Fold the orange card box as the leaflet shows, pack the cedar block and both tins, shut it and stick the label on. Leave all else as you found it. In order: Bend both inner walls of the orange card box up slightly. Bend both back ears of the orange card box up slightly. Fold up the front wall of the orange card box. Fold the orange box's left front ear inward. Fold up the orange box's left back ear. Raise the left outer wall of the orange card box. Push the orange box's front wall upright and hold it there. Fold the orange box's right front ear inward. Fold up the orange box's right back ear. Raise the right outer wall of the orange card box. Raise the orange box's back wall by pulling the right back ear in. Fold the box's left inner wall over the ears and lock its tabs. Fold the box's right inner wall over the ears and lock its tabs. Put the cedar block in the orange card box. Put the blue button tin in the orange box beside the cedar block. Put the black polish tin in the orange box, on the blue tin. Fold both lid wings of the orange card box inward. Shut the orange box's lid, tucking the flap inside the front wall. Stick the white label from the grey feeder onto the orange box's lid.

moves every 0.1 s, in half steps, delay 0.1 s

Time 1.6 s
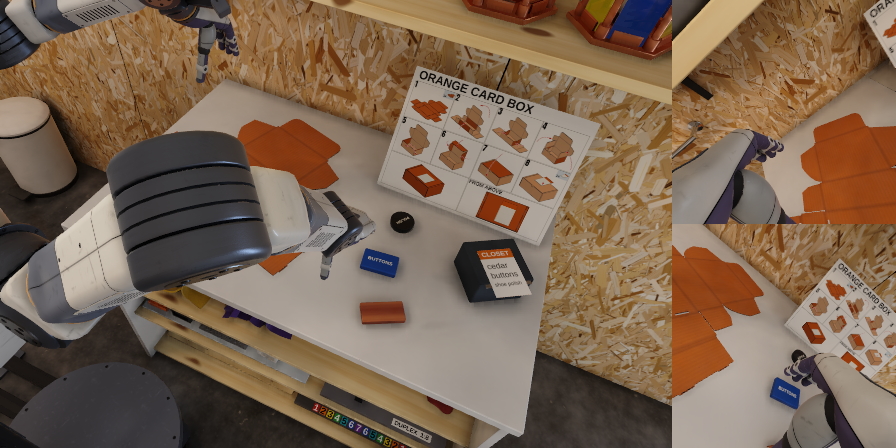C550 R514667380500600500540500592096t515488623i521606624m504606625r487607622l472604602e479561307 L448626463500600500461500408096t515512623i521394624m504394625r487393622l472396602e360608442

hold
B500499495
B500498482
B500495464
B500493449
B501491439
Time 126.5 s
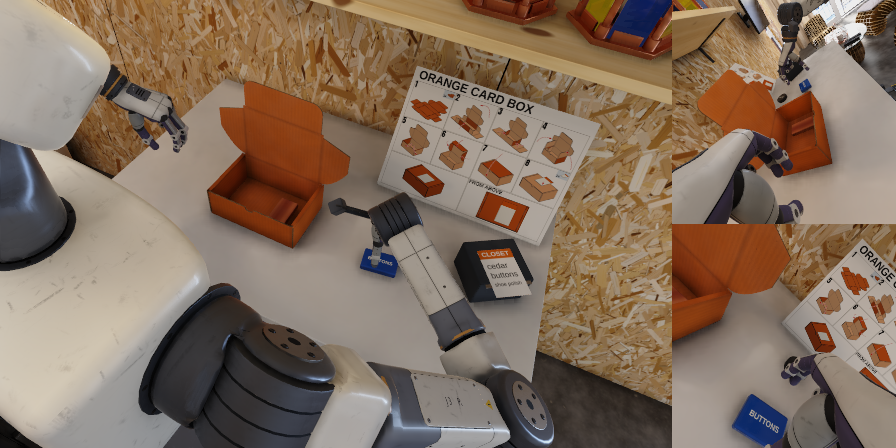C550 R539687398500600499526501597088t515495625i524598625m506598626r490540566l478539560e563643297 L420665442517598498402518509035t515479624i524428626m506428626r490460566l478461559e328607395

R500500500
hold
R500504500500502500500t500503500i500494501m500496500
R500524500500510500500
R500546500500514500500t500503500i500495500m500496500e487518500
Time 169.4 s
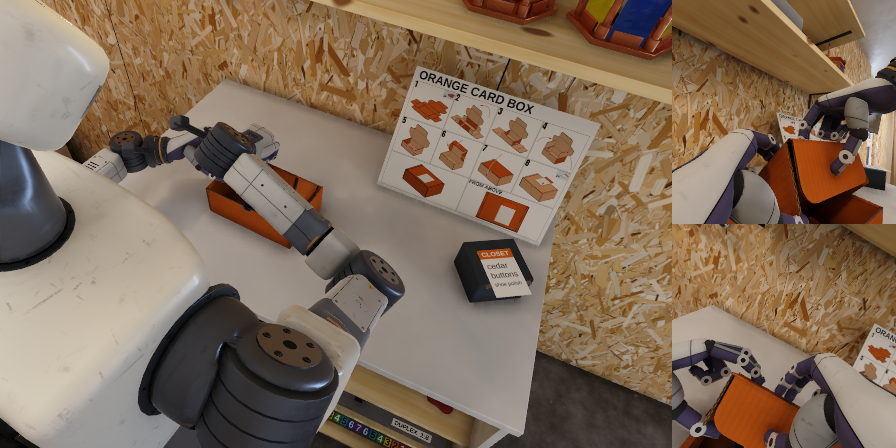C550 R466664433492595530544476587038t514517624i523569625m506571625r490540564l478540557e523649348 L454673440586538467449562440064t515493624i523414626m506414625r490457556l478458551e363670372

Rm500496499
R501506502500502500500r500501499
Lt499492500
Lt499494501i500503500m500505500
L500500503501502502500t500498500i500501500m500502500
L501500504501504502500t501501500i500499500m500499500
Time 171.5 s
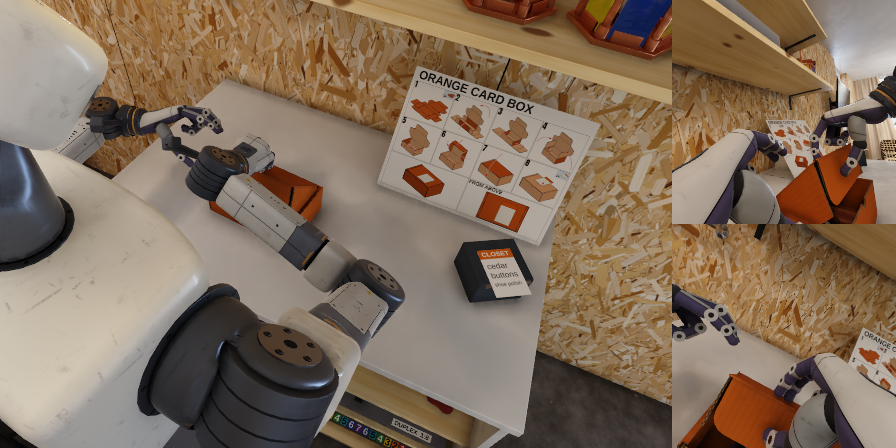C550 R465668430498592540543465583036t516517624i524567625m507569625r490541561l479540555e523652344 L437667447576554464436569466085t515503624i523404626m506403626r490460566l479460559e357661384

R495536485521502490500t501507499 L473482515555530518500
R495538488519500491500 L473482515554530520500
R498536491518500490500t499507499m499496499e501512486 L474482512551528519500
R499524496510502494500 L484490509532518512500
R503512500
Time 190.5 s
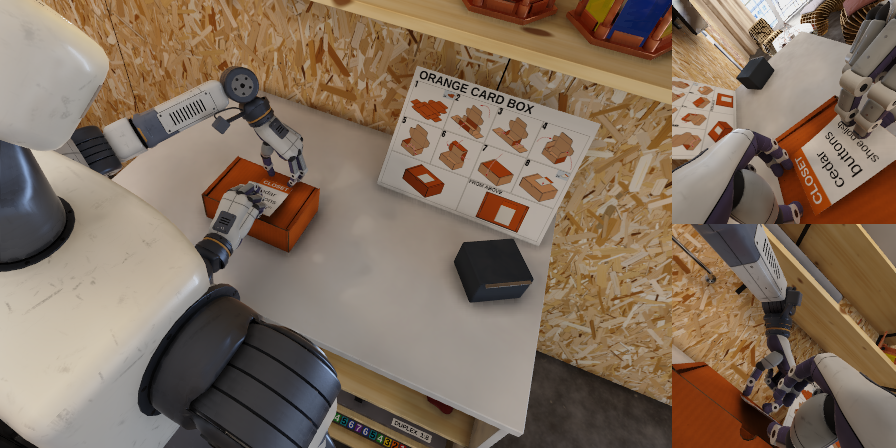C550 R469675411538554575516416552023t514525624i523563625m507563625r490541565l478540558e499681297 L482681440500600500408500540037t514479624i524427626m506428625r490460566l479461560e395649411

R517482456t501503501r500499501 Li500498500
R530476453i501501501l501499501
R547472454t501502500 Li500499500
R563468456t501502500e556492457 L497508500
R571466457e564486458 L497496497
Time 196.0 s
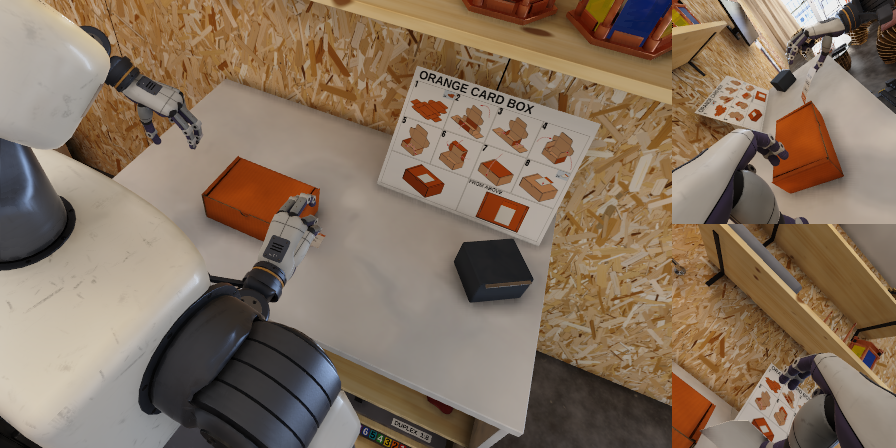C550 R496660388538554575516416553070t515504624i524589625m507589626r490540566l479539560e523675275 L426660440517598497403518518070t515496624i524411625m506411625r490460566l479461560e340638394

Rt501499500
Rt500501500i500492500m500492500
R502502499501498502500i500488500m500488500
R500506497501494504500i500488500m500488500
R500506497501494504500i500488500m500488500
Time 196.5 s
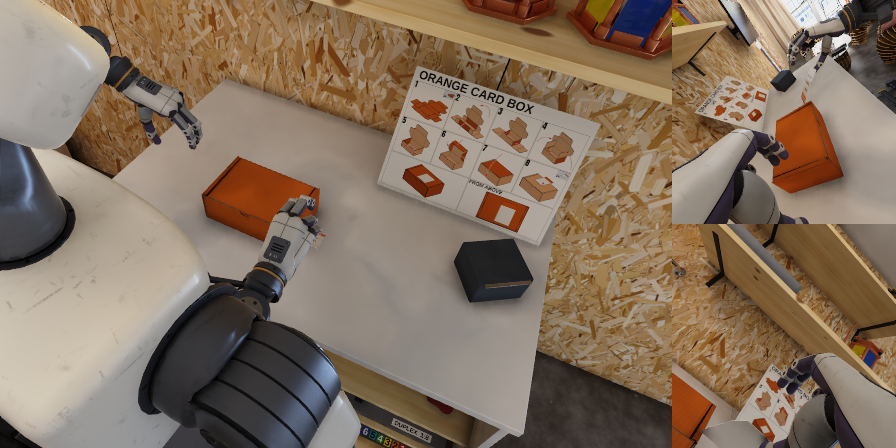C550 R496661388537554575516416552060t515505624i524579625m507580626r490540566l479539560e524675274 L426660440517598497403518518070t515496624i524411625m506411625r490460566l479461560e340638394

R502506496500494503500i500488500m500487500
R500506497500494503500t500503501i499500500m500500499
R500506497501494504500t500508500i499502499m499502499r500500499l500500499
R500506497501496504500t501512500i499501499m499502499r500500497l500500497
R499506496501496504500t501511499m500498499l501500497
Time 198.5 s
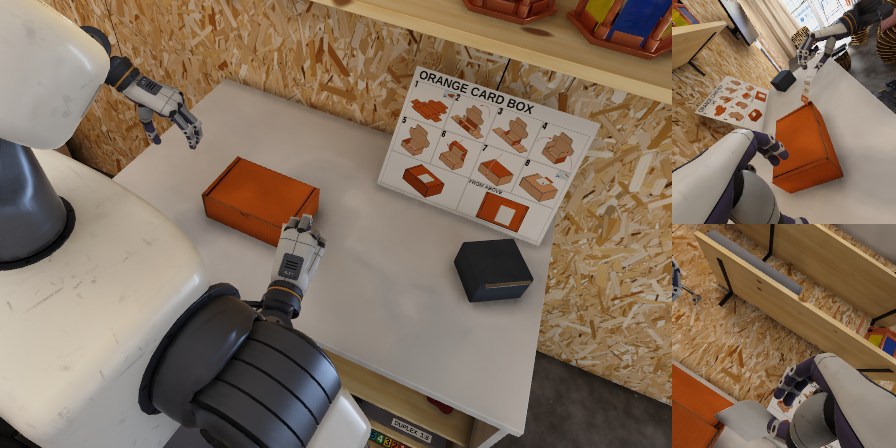C550 R495666386517555582516417553022t515528625i523565625m506564625r490540566l479539559e534668267 L426660440517598497403518518070t515496624i524411625m506411625r490460566l479461560e340638394

hold
Rt500501500
hold
hold
hold
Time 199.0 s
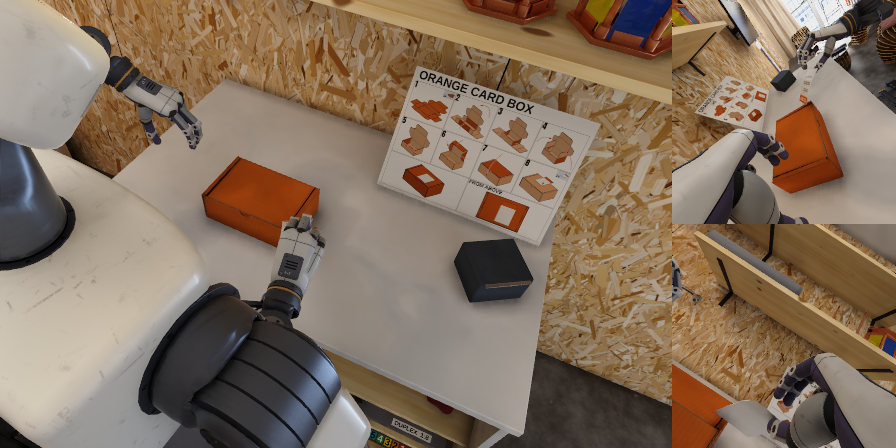C550 R495666386517555582516417553021t515528625i523565625m506564625r490540566l479539559e534668267 L426660440517598497403518518070t515496624i524411625m506411625r490460566l479461560e340638394

R500486500t500501499 L518508508501506504500t500488500i500513500m500512500
R498472501 L536514517501512507500
R497468505 L545518522502514509500t500489500i500512500m500512500
R495472512499504498500 L545518522504514507500t500491500m500505500
R483482526499508496500 L543516519504514507500t500498500i500505500m500505500
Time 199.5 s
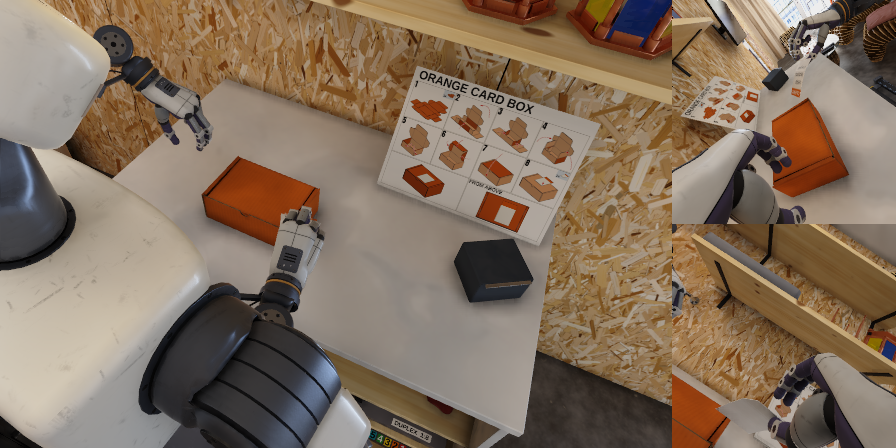C550 R495660387518555581517417553020t515529624i523565625m506564625r490540566l479539559e533669270 L434664444511599497405512528043t515482625i524425625m506425625r490460566l479461560e351641401

R470492542498512494500 L543516519504514507500t500497500
R464500553496514493500t501500500 L544516520502514509500t500499500i500501500m500501500
R463502555496514493500 L541516520501514507500t500494499i500503500m500502500r500500498l500500499
R463504555498514491500 L526510512501508504500t500498500i500501500m500501500r500500499
R465504554498516491500 Lt500494499i500503499m500504499r500500499
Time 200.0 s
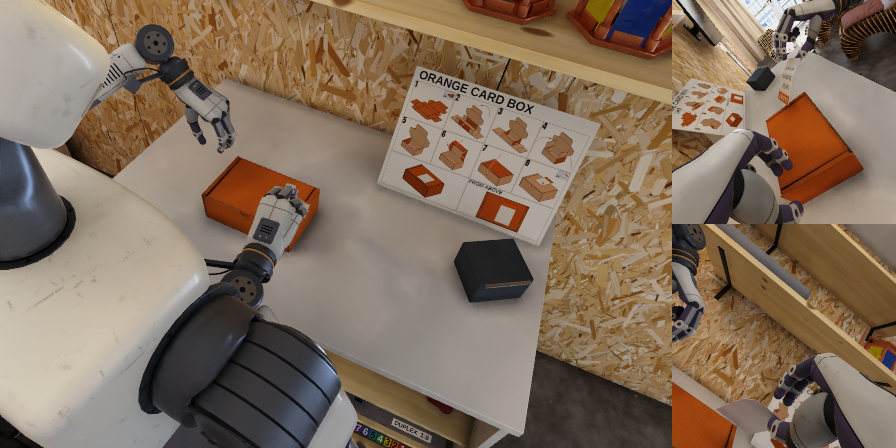C550 R486659400532555577517417553020t515529624i523565625m506564625r490540566l479539559e517678287 L445668449505600498408505539034t515477624i524429625m506428625r490460565l478461559e365642409

R462502554498516494500 Lt500501500i500499500m500500501r500500501l500500501
R460502555498514494500 L499500498m500499500
R463504555496514493500t499500500
R466504556496514493500e445494568
R463504555496514493500e464486581
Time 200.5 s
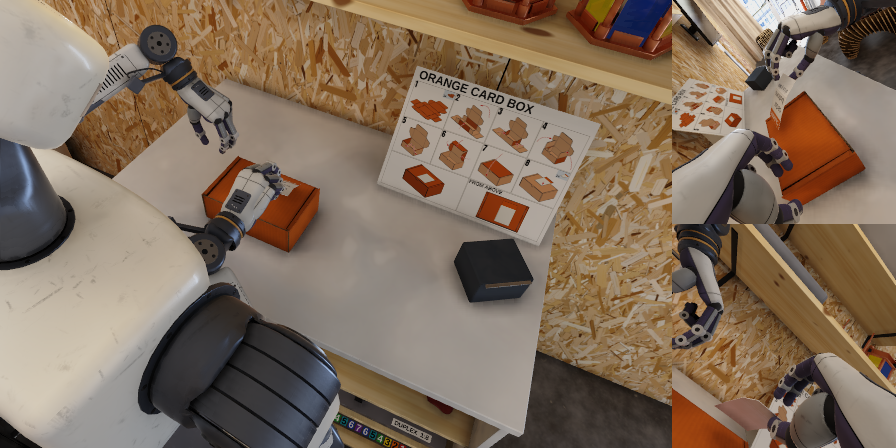C550 R478660413545555571519417553020t515530624i523565625m506564625r490540566l479539559e502680301 L445668449505600498408505539034t515478624i524429625m506428625r490460566l478461560e365642409

R466502553498514494500e481478585
R479502534499508496500e492484555
Re499494520
hold
hold
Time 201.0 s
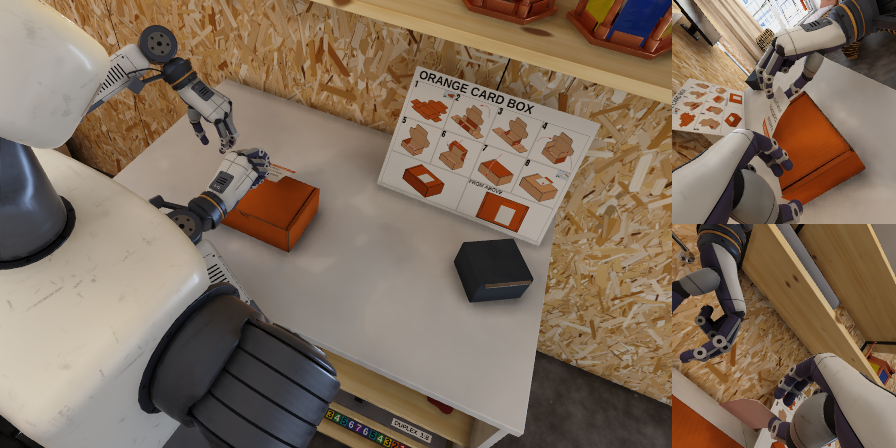C550 R473661422552554566520417552020t515530624i523565625m506564625r490540566l479539559e497677316 L445668449505600498408505539035t515478624i524429625m506428625r490460566l478461560e365642409

hold
hold
Rt500499501
L501502502
hold
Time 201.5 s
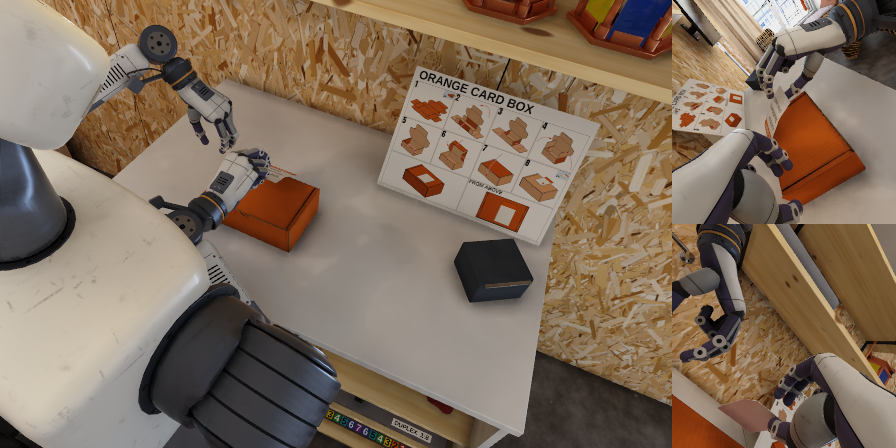C550 R473661422552554566520417552021t515529625i523565625m506564625r490540566l479539559e497677316 L445668449505600498408505539035t515478624i524429625m506428625r490460566l478461560e365642409

Rt501500500
Rt501501500
hold
Rt500501499
hold
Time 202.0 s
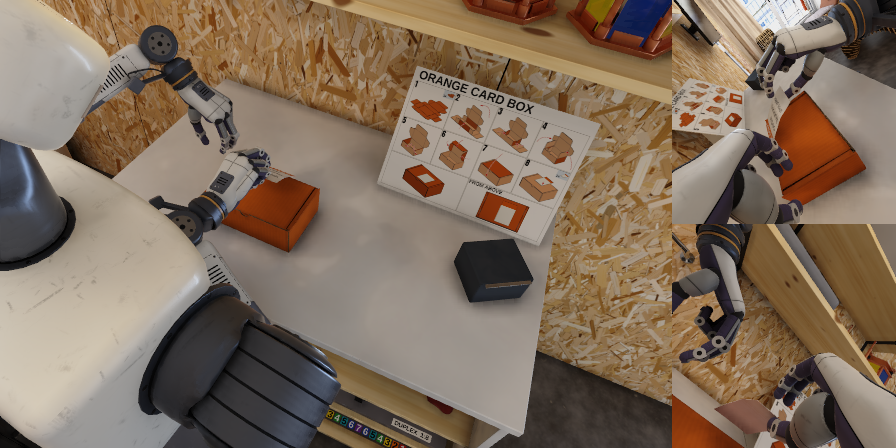C550 R473661422552554566520417552021t515529625i523565625m506564625r490540566l479539559e497677316 L445668449505600498408505539035t515478624i524429625m506428625r490460566l478461560e365642409

hold
hold
hold
hold
hold
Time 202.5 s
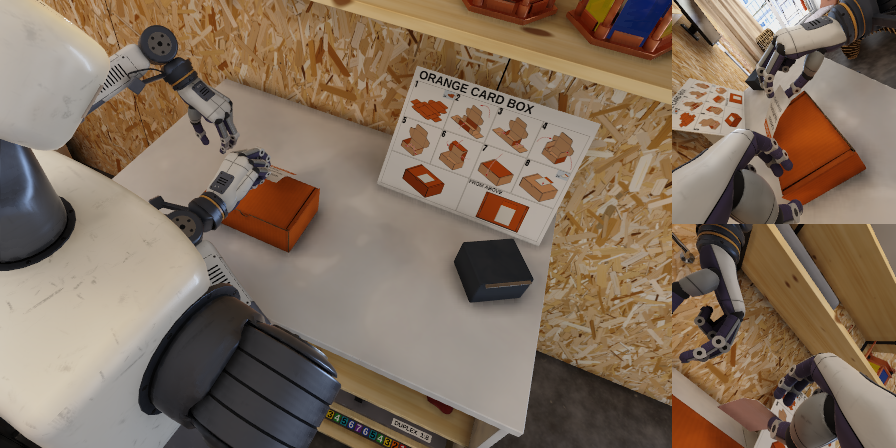C550 R473661422552554566520417552020t515530624i523565625m506564625r490540566l479539559e497677316 L445668449505600498408505539035t515478624i524429625m506428625r490460566l478461560e365642409

Rt500499500
hold
R500506500497502503500
R501516502493504504500e499496508
R501522502493504504500e506494513
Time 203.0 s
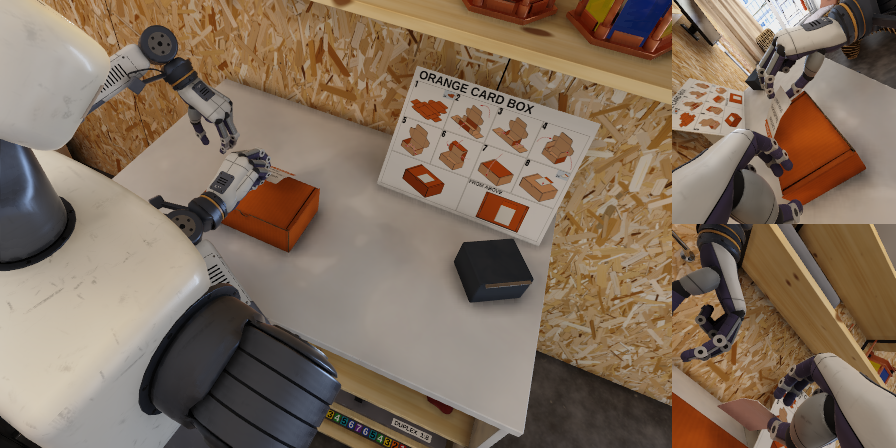C550 R473662422552556565521418553021t515529624i523565625m506564625r490540566l479539559e497677316 L445668449505600498408505539035t515478624i524429625m506428625r490460566l478461560e365642409

R501520502494502502500e510494512
R502520499496502501500t499501501e512496508 L500500500
R499518496e514496507
R496518493e514498504
R495520491e513498502
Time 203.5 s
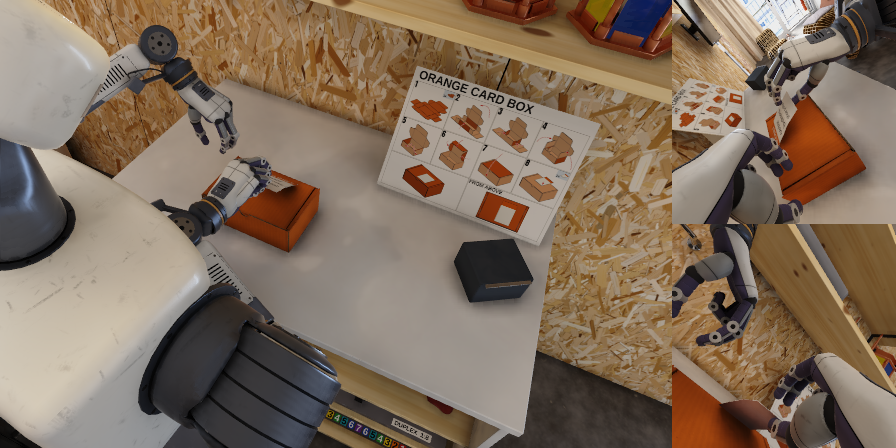C550 R473667421552559562523420556021t514529625i523565625m506564625r490540566l479539559e499675319 L445668449505600498408505539035t515478624i524429625m506428625r490460566l478461560e365642409

R495522488e513498502
R496522490t501500499e513498502
R496522493e511498504
R496524493e511496504
R498524494e507498502
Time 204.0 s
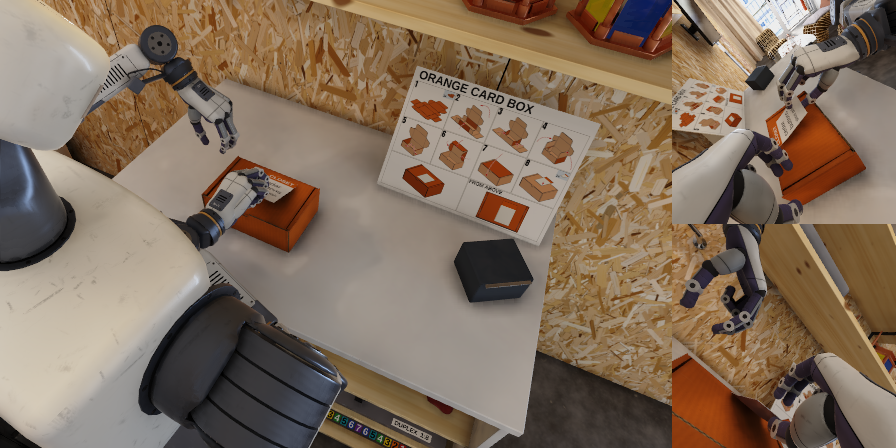C550 R472673419552559562523420556020t515530624i523565625m506564625r490540566l479539559e503675320 L445668449505600498408505539035t515478624i524429625m506428625r490460566l478461560e365642409

R499522496e503500497
R499514498
hold
R500502500t500499500
hold
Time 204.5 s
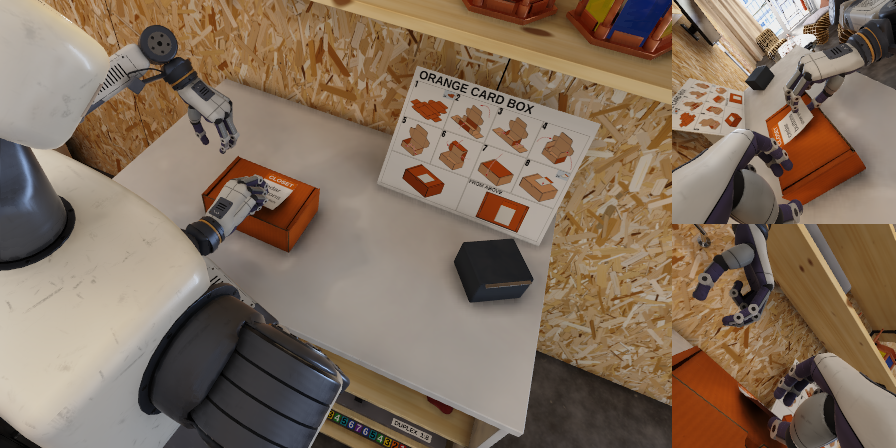C550 R471677418553559562523420556020t515530624i523565625m506564625r490540566l479539559e504675319 L445668449505600498408505539035t515478624i524429625m506428625r490460566l478461560e365642409

hold
L504500499
L526504491
L551510482501500502500
L564512479503500503500
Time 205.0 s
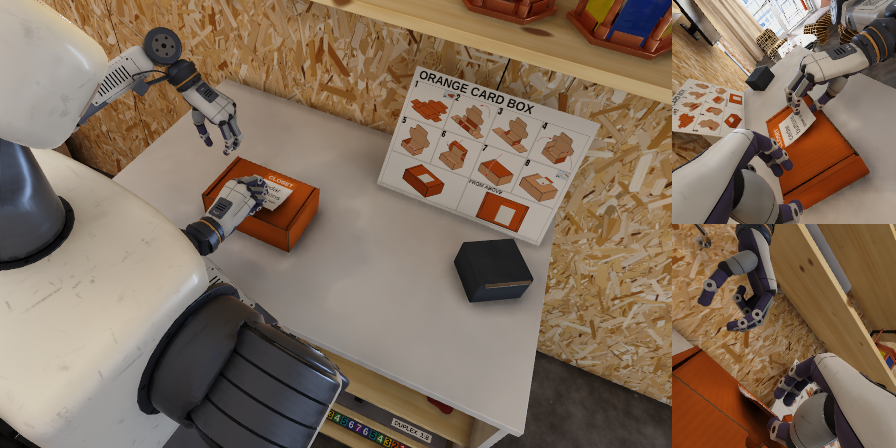C550 R471677418553559562523420556021t515529624i523565625m506564625r490540566l479539559e504675319 L448669448505600498408505539035t515478624i524429625m506428625r490460566l478461560e367643409

Rt500501500 L567510479501500504500
L565510478501500504500
L565512478
L565510478501500502500
L565510478503500503500
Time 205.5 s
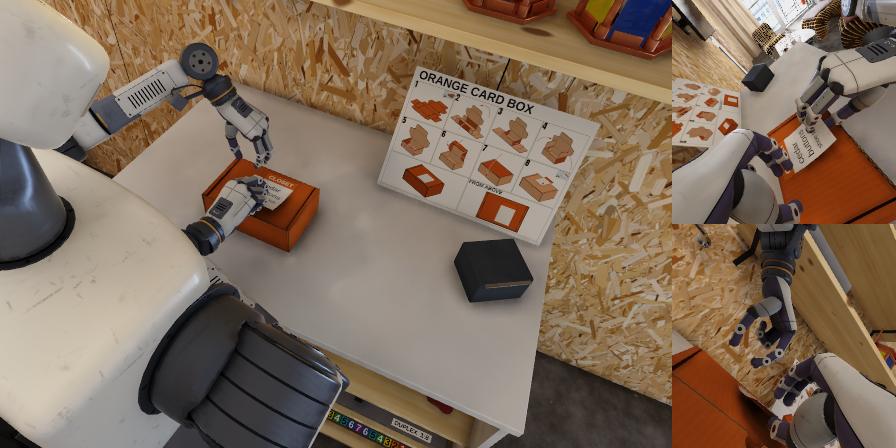C550 R471677418553559561523420556020t515530624i523565625m506564625r490540566l479539559e504675319 L466672442501600499408502539035t515478624i524429625m506428625r490460566l478461560e379646411

Rt500500501 L564512479503500503500
L560516480
L541522486501500502500
L522526492
L509530498
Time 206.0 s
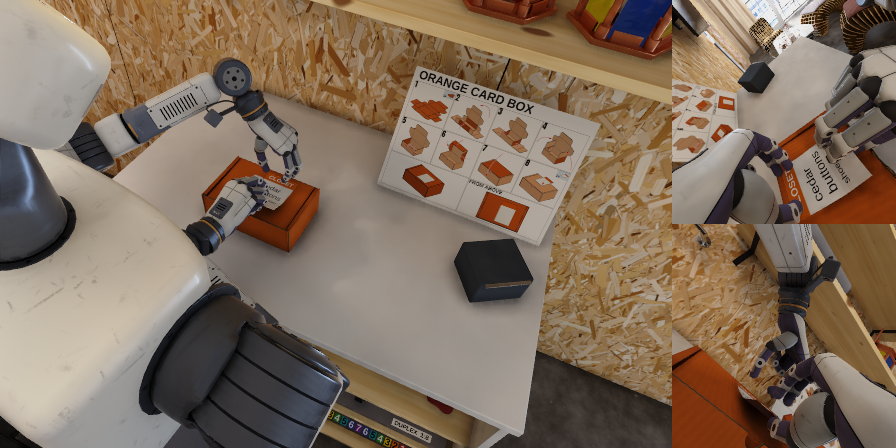C550 R471677418553559561524421556020t515530625i523565625m506564625r490540566l479539559e504675319 L480676437499600501408499539035t515478624i524429625m506428625r490460566l478461560e391648411

Rt499500499 L502530499
L500526500
L498522501
L498518501
Rt501500500
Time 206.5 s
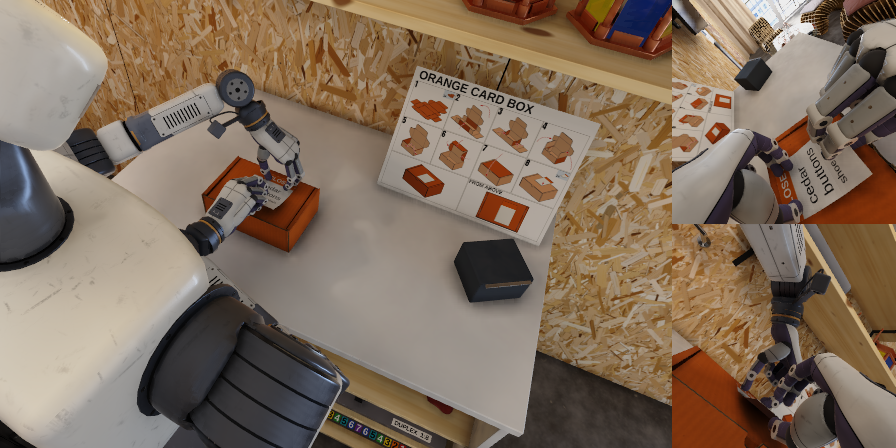C550 R471677418553559562523420556020t514530624i523565625m506564625r490540566l479539559e504675319 L481681437500600501408499539034t515478624i524429625m506428624r490460566l478461560e392650410

Lm500500501
Li500498501
hold
L497512503t500500501i500497501
L497500503m500499502
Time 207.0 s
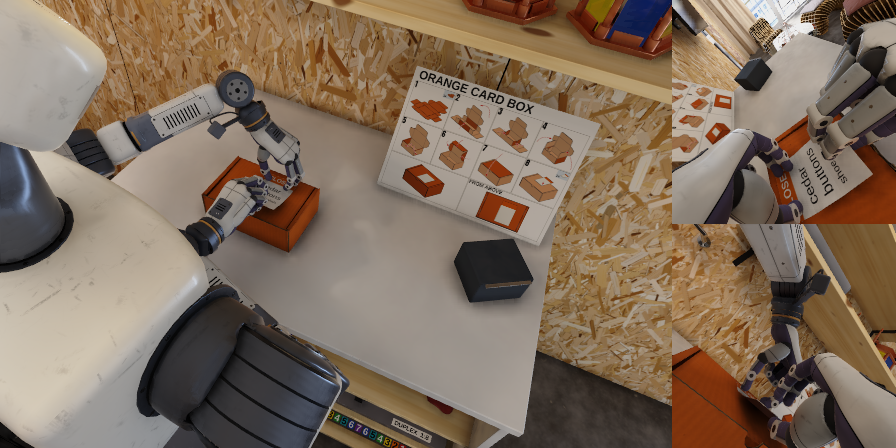C550 R471677418553559562523420556020t515529624i523565625m506564625r490540566l479539559e504675319 L481681437500600501408500539034t515478624i524430625m506429625r490460566l478461560e392650410

L497486500i500496501
L492480488i500499500
L488482474i500501499m500500499
L483492465t500500499m500501499
L483500465
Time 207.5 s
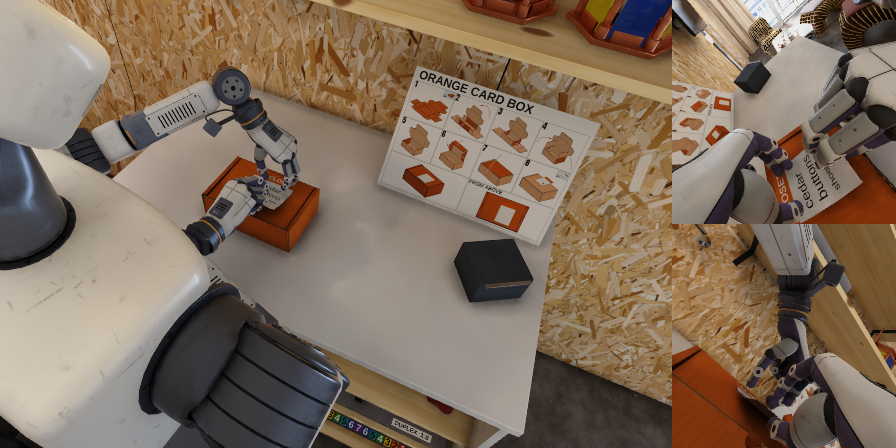C550 R471677418552559562524421556020t515529624i523565625m506564625r490540566l479539559e504675319 L479678433499600501408499539036t515478625i524428625m506428626r490460566l478461560e390650410

L488510476
L495518491
L499524498
L502524499
L500516500
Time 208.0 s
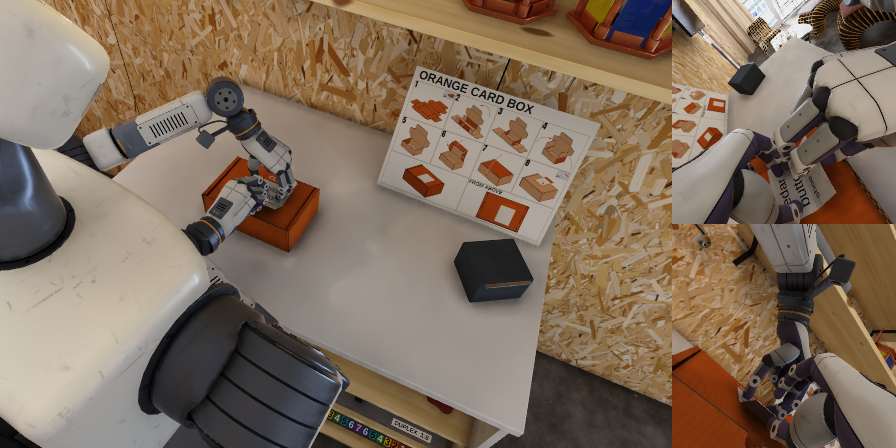C550 R471677418553559562523420556020t515529624i523565625m506564625r490540566l479539559e504675319 L477681429499600501408499539034t515478624i523429625m506430625r490460566l478461560e386652407

Lm500498501
Li500499501
Lt500498500m500500501l501500499
Lt500493499i500502500m500502500r500500497l501500497
hold
Lt500496500m500501500r500500497l501500497
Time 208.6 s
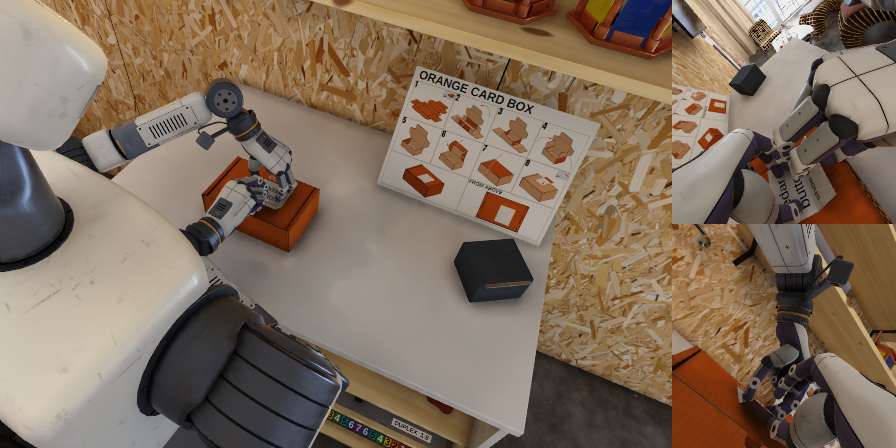C550 R471677418553559562523420556020t515529624i523565625m506564625r490540566l479539559e504675319 L477681429500600501408500539032t515476624i523429625m506430625r490460565l479461559e385652407

Lt500501500r500500497l500500498
R498500501t500493500i500506500m500507500 Lt500503501i500500501m500499501r500499498l500499498
R496500495t500485500i500515500m500515500 Lm500498501l500499500
R494502490 Lt500503501r500499501l500500501
R494502487 Lt500503500i500499500r500500502
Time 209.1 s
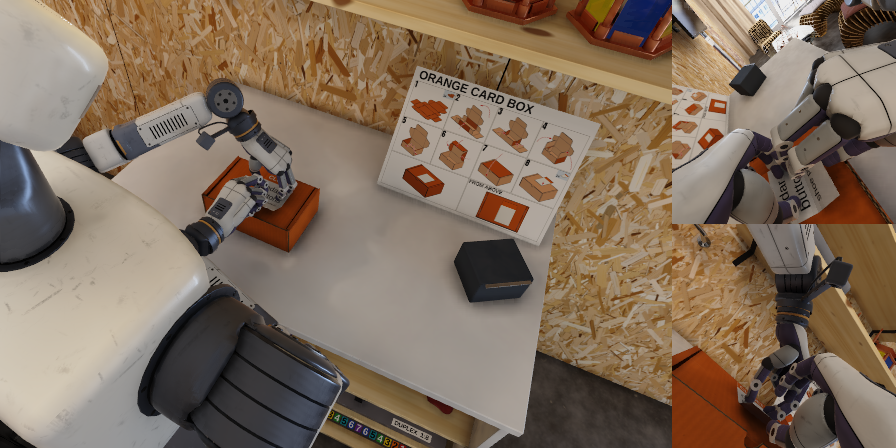C550 R471677417552559562524420556034t515523624i523571625m506572625r490540566l479539559e503675319 L477681429500600500408500539029t515474624i523430625m506431625r490459561l479460555e386652407

R494502484 Lr500500502l500501502
R494498481t499495500 Lr500500502
R496494474t498493501
R500488463t498492501
R509484458t500497500 Lr500500501l501500501
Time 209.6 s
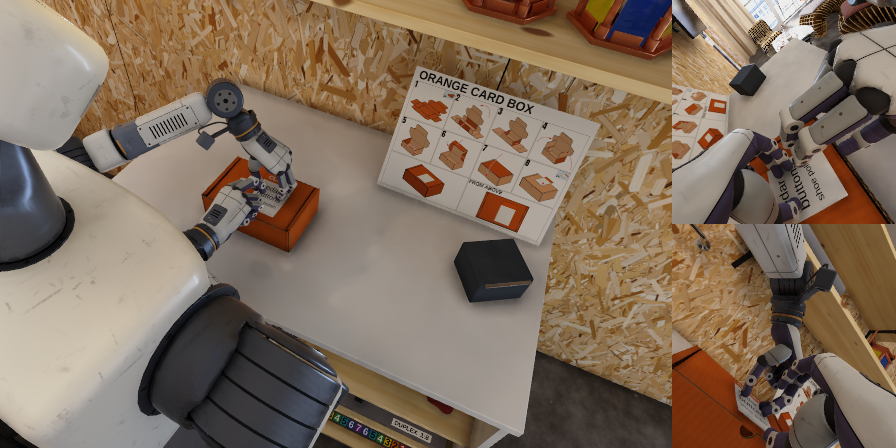C550 R470676412552559562523420556049t515515624i523580625m506579625r490540566l479539559e503676316 L477682429500600500408500539031t515476624i523429625m506430625r490459564l478461558e385652407

R522478458t500501500e530504474
R536472456e542502472
R550470457e551498467 Lt500502501
R561468458e557494462
R566466457e561490461
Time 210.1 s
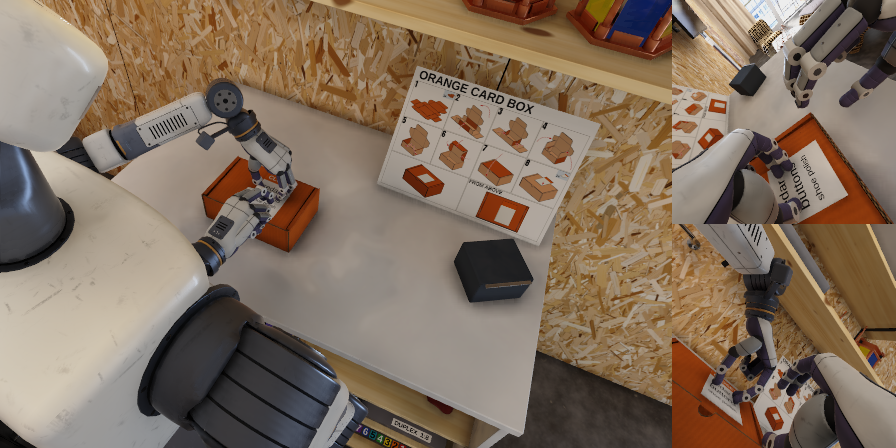C550 R477670400552559562523420556051t515514625i523580625m506579625r490540566l479539559e512677308 L477682429500600501408500539031t515476624i523429625m506430625r490459565l479461559e385653407

R566466457
R565466459
R562468462
R539480477
R513492494
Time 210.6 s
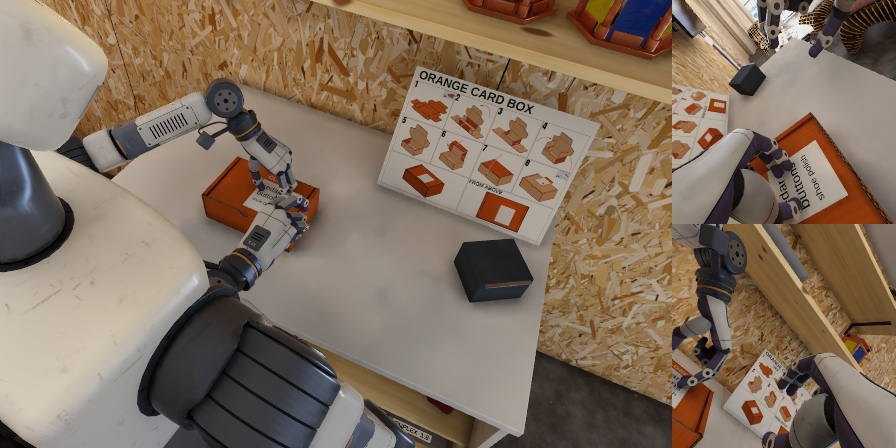C550 R494660388552559562523421556051t515514625i523580625m506579625r490540566l479539559e528673297 L477681429500600501408500539031t515476624i523429625m506430625r490459565l479461559e386652407

R500500503
hold
hold
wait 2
R503502503
hold
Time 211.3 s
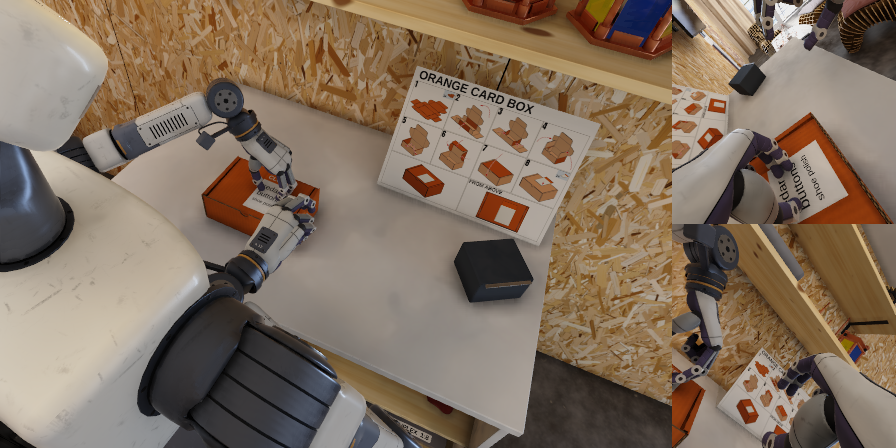C550 R495659387552559562523420556051t515514625i523580625m506579625r490540566l479539559e529673296 L477681429500600501408499539031t515476624i523429625m506430625r490459565l479461559e386652407

hold
R500502503
hold
L498504501
L500490500
L498482491
L490480477t500501500i500499500m500499500r500500501l500500501
